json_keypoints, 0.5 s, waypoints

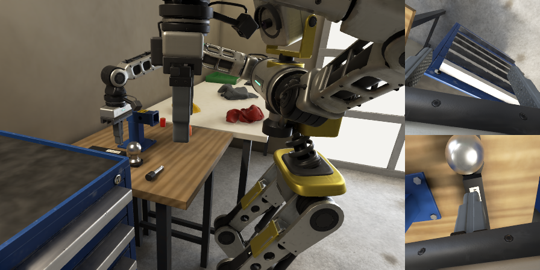R 546 -27 78, 1 -1 -100, 26 97 0, 0. L 304 407 304, 0 0 -100, 0 100 0, 110. Base. Camera 282 782 426, -1 -93 -37, -100 0 4
{"right": {"points": [545.5, -25.8, 198.4, 543.6, -36.2, 78.5, 548.8, -16.9, 78.4]}, "left": {"points": [304.4, 406.7, 423.6, 304.4, 471.7, 303.5, 304.4, 341.7, 303.6]}, "base": [0.0, 0.0, 0.000]}

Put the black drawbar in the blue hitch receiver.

{"right": {"points": [546.0, -26.0, 197.8, 535.7, -67.0, 78.0, 557.3, 13.5, 77.6]}, "left": {"points": [304.4, 406.7, 423.7, 304.4, 471.7, 303.7, 304.4, 341.7, 303.7]}, "base": [-0.1, 0.0, 0.000]}
